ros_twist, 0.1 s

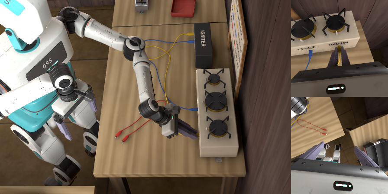R 423 -126 317, 0 0 -100, 0 -100 0, 128. L 708 168 55, 55 35 -76, 53 -85 0, 13. Base. Camera 1107 -530 1430, -40 44 -80, 82 56 -10

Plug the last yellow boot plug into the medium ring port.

right_twist: {linear: {x: 0.000, y: 0.000, z: 0.000}, angular: {x: 0.00, y: 0.00, z: 0.00}}
right_gripper: {position: 0.128}
left_twist: {linear: {x: 0.000, y: 0.001, z: 0.000}, angular: {x: -0.07, y: 0.03, z: -0.04}}
left_gripper: {position: 0.032}
cmd_vel: {linear: {x: -0.003, y: -0.002}, angular: {z: 0.00}}
